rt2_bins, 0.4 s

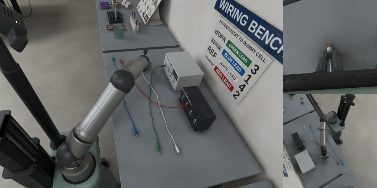R 494 576 17, 20 63 -74, 95 -31 0, 11. Base. Camera 222 -343 796, 19 64 -74, 97 -22 7

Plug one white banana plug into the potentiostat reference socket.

0 135 110 159 128 128 87 255 128 128 128
